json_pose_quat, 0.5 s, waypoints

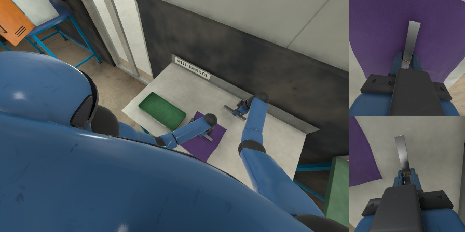R 633 -178 77, 5 19 -98, 97 -25 0, 20. L 411 -25 18, 0 0 -100, -98 22 0, 27. Base. Camera 86 27 861, 38 19 -90, 45 -90 0
{"right": {"position": [0.633, -0.178, 0.077], "rotation": [0.059, -0.788, -0.608, -0.078], "gripper": 0.020}, "left": {"position": [0.411, -0.025, 0.018], "rotation": [0.001, -0.626, 0.779, -0.001], "gripper": 0.027}, "base": [0.000, 0.000, 0.000]}

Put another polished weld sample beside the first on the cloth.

{"right": {"position": [0.607, -0.157, 0.077], "rotation": [0.059, -0.788, -0.608, -0.079], "gripper": 0.001}, "left": {"position": [0.423, -0.015, 0.045], "rotation": [0.002, -0.626, 0.780, -0.001]}}
